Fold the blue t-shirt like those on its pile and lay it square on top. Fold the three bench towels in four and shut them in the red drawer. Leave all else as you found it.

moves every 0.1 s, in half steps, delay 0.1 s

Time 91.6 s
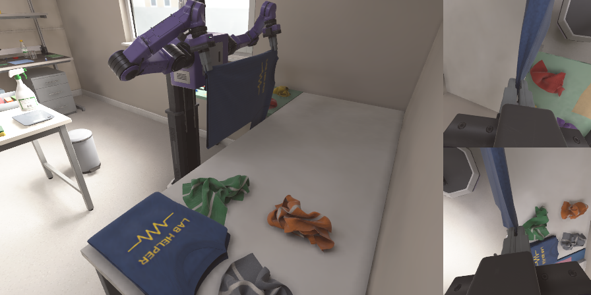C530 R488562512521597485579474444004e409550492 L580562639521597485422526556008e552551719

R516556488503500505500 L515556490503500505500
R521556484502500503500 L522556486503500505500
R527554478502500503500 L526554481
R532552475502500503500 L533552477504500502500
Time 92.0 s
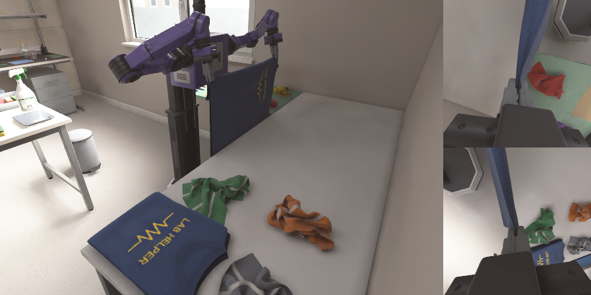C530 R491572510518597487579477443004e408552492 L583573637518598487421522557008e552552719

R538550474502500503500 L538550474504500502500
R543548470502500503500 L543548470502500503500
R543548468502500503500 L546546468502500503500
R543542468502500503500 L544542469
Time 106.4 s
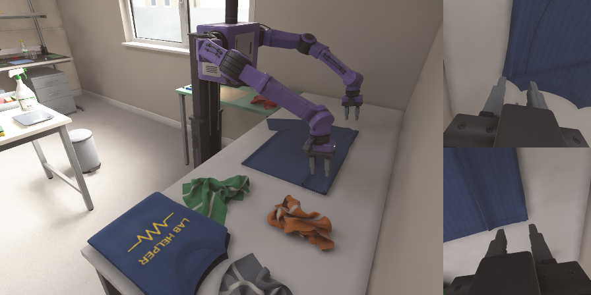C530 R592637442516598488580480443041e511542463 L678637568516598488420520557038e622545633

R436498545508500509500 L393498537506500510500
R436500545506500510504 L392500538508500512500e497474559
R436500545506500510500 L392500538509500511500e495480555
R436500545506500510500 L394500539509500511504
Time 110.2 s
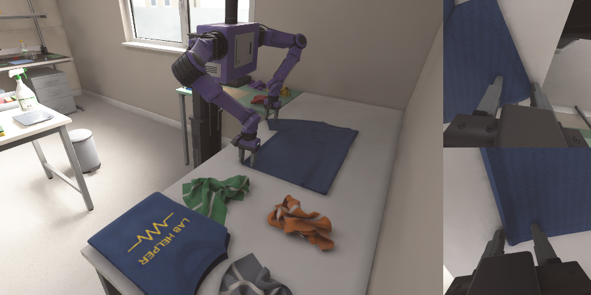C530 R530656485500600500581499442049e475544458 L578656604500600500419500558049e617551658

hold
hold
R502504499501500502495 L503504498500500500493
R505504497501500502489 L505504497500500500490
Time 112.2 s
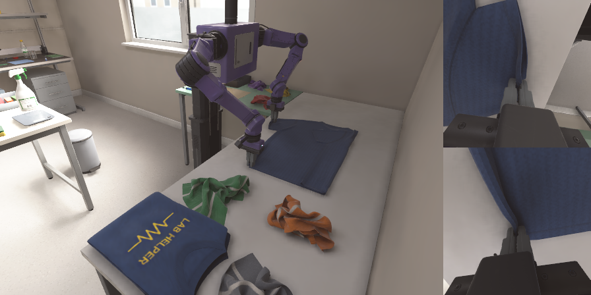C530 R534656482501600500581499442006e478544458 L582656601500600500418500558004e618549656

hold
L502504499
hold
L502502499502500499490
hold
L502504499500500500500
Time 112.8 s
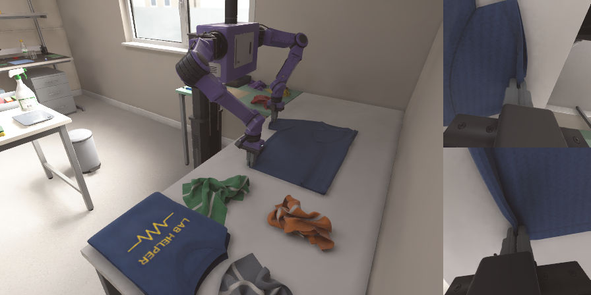C530 R534656482501600500581499442006e478544458 L582656601500600500418500558004e618549656

hold
hold
hold
hold
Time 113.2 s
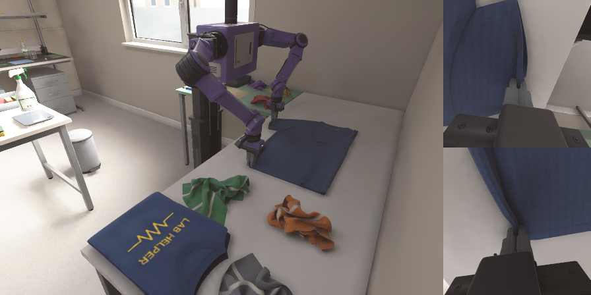C530 R534656482501600500581499442006e478544458 L582656601500600500418500558004e618549656

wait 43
R501502497 L503496498
R502498496 L505486497e496496509
R503492498 L508472495
R505486497 L511460491
R505482497 L516452488
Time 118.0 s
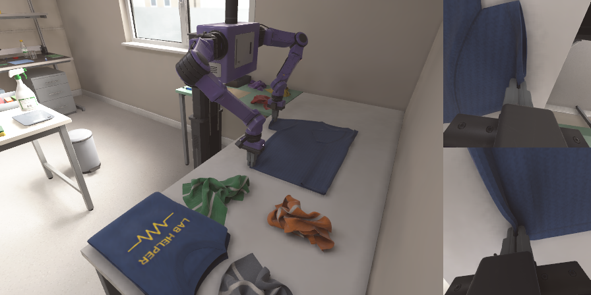C530 R535654482501600500581499442006e477543458 L583651600500600500418500558004e618547658

R504480495500500500495e489500502 L519448485
R505482497502500503500 L524446485501500502500
R507484496504500507500 L526448481503500505500
R507484493505500508500 L529448479505500504500
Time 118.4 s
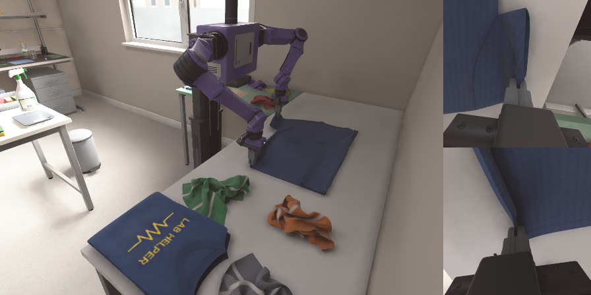C530 R536652481499600501581501442004e476542458 L587642597499600500418499558004e617541661

R509484492505500508500 L534450478505500504500
R509486492505500508500 L535450477503500505500
R509486492506500510500 L537454476504500507500e499478498
R509486492506500510500 L538458474504500507500
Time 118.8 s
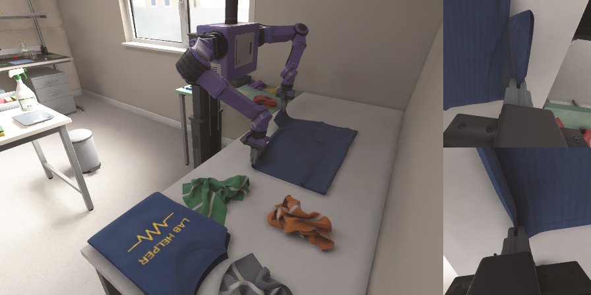C530 R537649480494600505581508442004e479541458 L593633593496600503418495558004e617535660

R511488491505500508500 L539462472504500507500
R512490492505500508500 L541464471503500505500
R513492491505500508500 L543468470503500505500
R512492490505500508500 L544470469505500504500
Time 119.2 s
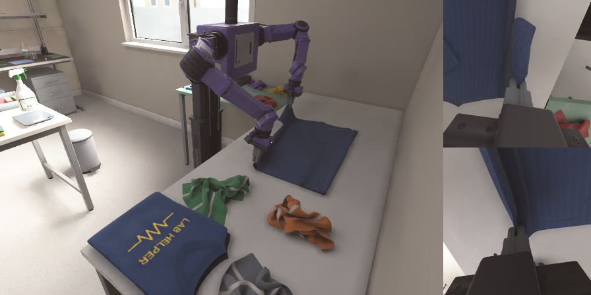C530 R539647478488599508580514442004e482540457 L600627588492600505419491557004e618532658

R514492489507500507500 L546472468505500504500
R514492489507500507500 L548472467503500505500e506490472
R516492488507500507500 L550474466503500505500e507494477
R515494490505500508500 L550478466503500505500
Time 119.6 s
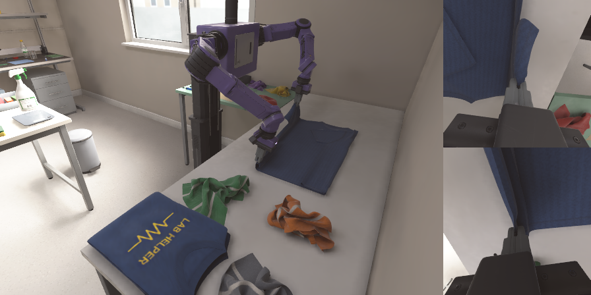C530 R542645476484598512580520443004e486539457 L609622582489599507419487557004e619529653

R515496490505500508500 L550482466503500505500
R515498490505500508500 L550488466503500505500
R514498489505500508500 L550492466503500505500
R516498488505500508500 L548500464
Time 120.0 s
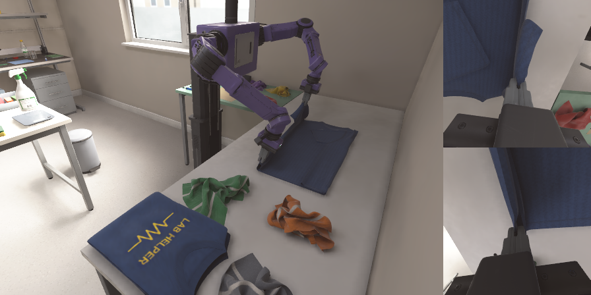C530 R545645475479596516578526444004e491539458 L618619576486599510420483557004e620528646

R516500488505500508500 L548506464502500503500
R516502488505500508500 L548514464502500503500e506520458
R514504489505500508500 L550520466502500503500
R514508489504500507500 L548526467502500503500
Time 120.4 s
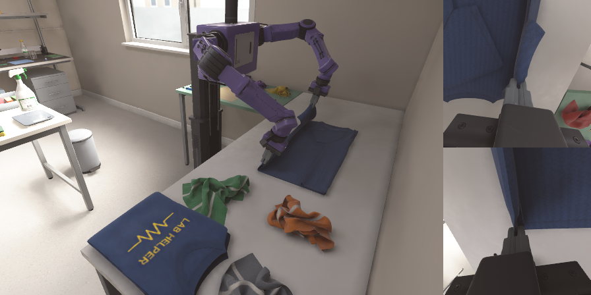C530 R548645472474595519577532445004e497540459 L627621570484598511420480557004e622531638

R515508490504500507500 L548530467502500503500
R514508489504500507500 L547532465504500502500
R513508491507500507500 L545534467
R511508491507500507500 L542534469501500502500
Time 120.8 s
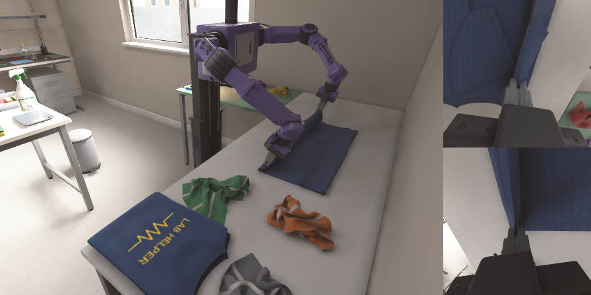C530 R550647471470593522575537446004e502542460 L635627564481597513421477556004e622536628

R510508494504500507500 L539536473501500502500
R508508495503500505500 L536536475501500502500
R508510495503500505500 L535540477501500502500
R508510495 L533544477501500502500
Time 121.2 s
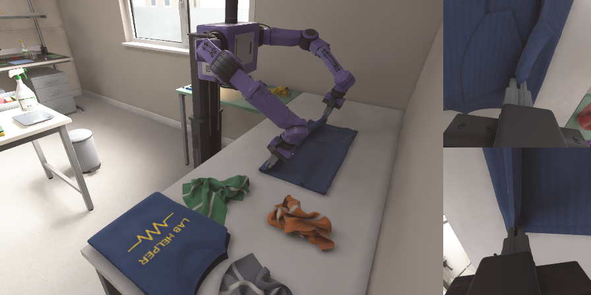C530 R552648469466591525574542447004e506544461 L643634559479597514421475556004e620542619

R507512493503500505500 L533548477
R507512493 L531552478501500502500
R507512493503500505500 L529554479
R505512497 L524552482503500501500
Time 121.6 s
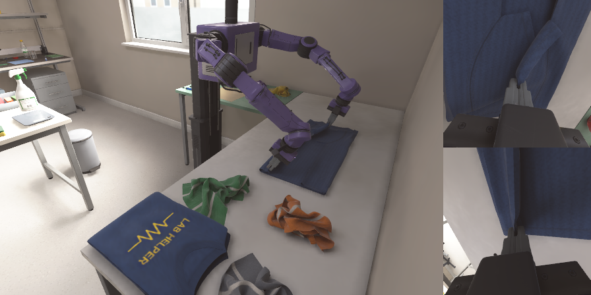C530 R553650468464590526573544448004e509547462 L648642555478596515421473556004e616552608

R503510498502500503500 L521548484
R503508498 L519538488
R502506499501500502500 L512528492500500500500e430562428
L505516497e446542449
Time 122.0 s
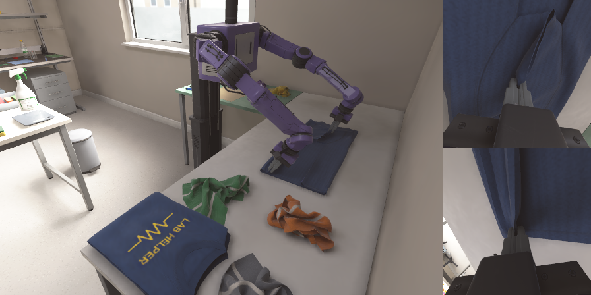C530 R554652468463589527572546448004e511549464 L651650553478596516422473556004e606563596

hold
hold
hold
R500500500
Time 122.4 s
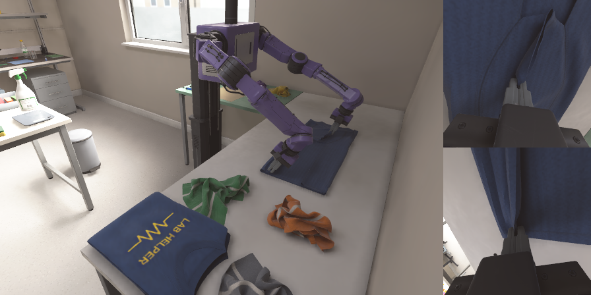C530 R554652468463589527572546448004e511549464 L651651553478596516422473556004e602566592

hold
hold
hold
R500500500500500500510 L500500500500500500510e510492512
R502500499499500498508 L502500499499500498508e524486523
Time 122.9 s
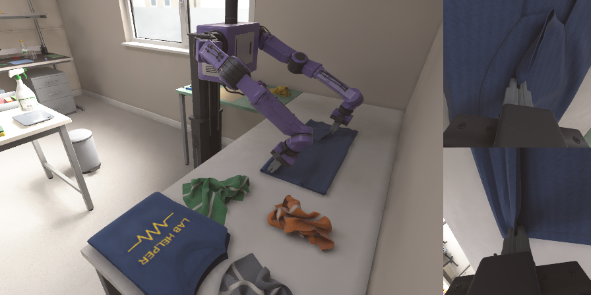C530 R554652468463589527572546448006e511549464 L651651553478596516421473556012e603566593

R503498498498500497500 L503500498498500497500e528482529
R505498497497500495511 L503498498497500495511
R507496496497500495500 L505496497496500493500
R508496495496500493520 L507496496494500494511
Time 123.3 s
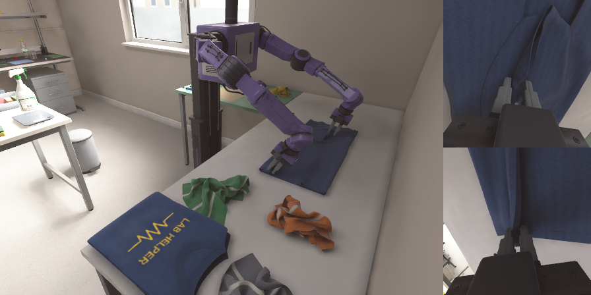C530 R555652467465590526573543448023e511548463 L652651552481597514421476556023e608562598

R510494494496500493500e488496496 L510496494494500494500
R512492490493500493508e492496495 L512496492496500493508
R514490489493500493500e488492496 L511494491494500490500
R517486486491500489504 L514490489491500487504
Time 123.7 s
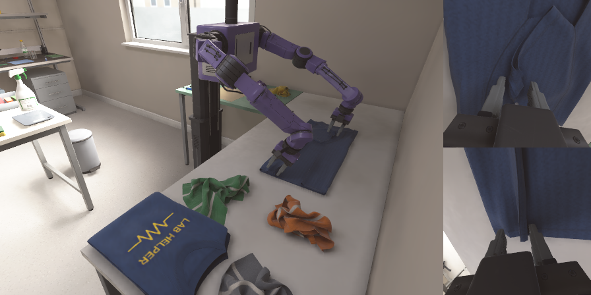C530 R557651466469592522575538446041e509547463 L653650551485598511420481557041e610560601

R522478486490500485500 L519480488486500483500
R529470482488500481503 L524470485484500479504
R529462479487500480500 L524456485482500476500
R529456479485500481500 L523450483482498476500
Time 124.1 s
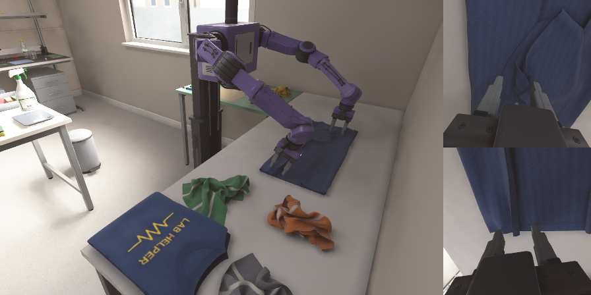C530 R562645462480597515579525444048e506543461 L658644548499600501418499558049e616552608

R521452484485506481500 L516446488484494479500
R512448490485514484500 L508448490485486484500
R502446492485522484500 L498446489487478487500e513448535
R497442495486526485503e444468491 L490446488486474490500e512452530
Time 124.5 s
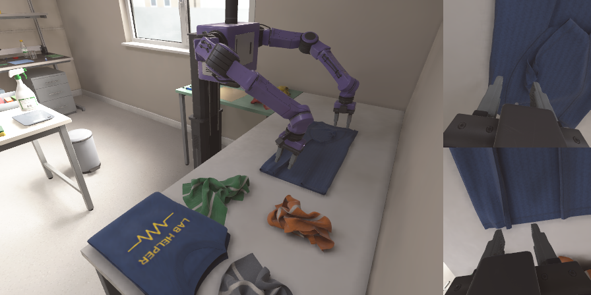C530 R564637460490599507576512437048e500536459 L659636546509599493415511551049e620541616

R492444498489528486500 L484448486487474491500e507456522
R489448498490526488500 L483452487490476492500e503458519
R489458498492520491500 L484462489494480494500e500464507
R490468499494514494500 L487472491495486496500
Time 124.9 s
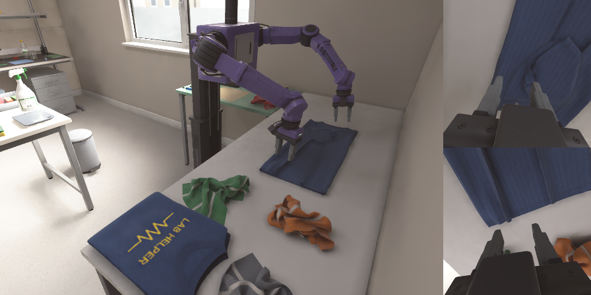C530 R563628460499600501566502425051e490532458 L656627544516598489409519537049e620534619

R496482500 L492486495497492499500
R498492501 L496494498
R500500500500500500500
L500500500500500500500
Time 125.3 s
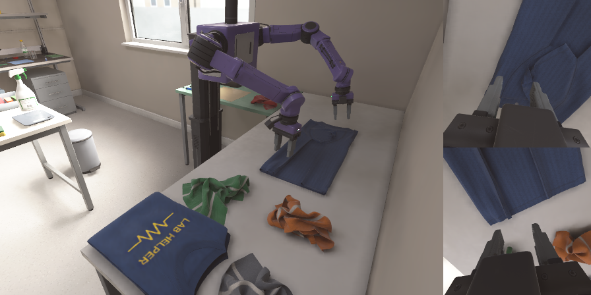C530 R562625460500600500564500423051e488531458 L655625543517598488408520533049e620532619

hold
hold
B500500499
B502500493
B504500482
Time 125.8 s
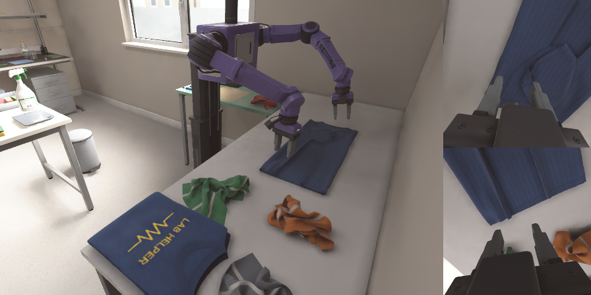C530 R562625459501600500563500423051e487531458 L655625543517598488408520534049e621532619

R499500498 B507500467
L499500496 B510500454
L498500494 B513499442
R496502498 B515499433
